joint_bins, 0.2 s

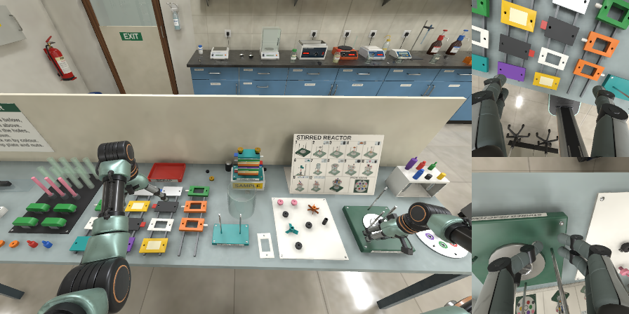R joints -22 66 75 83 -52 -99, 357 -614 59, 21 9 -97, 20 97 13, 21, tips 0 -20 145, 12 19 147, -12 19 147. L joints 39 -2 73 -2 -112 91, 603 217 203, 0 0 -100, 0 -100 0, 126, tips 0 75 145, 12 -74 147, -12 -74 147. Torso joints 813. Base. Head -12 42. Camera 136 -21 795, 72 -16 -67, -21 -98 0

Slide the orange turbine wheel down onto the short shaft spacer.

143 109 155 73 107 184 43 128 128 128 128 128 128 128 128 128 128 128 127 128 128 128 255 128 128 128 128 128 128 128 128 128 128 128 128 128 128 128
